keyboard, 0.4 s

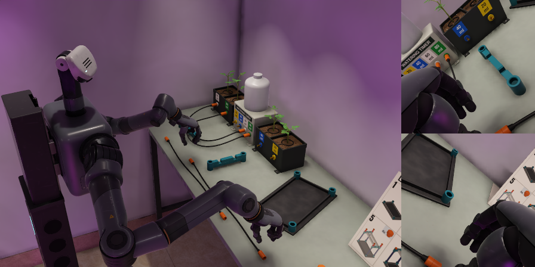R 193 954 972, 0 100 -1, 92 0 40, 27, tips 17 25 123, 25 68 124, 6 68 124, -13 40 67. L -56 953 1546, -1 100 1, -92 0 -39, 27, tips 17 -25 124, 25 -68 124, 6 -69 124, -13 -40 67. Base. Camera 1060, -1 51 86, 100 1 0

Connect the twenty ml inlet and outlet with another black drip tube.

R> a4 f29 w12 L> d5 f29 s10 q1
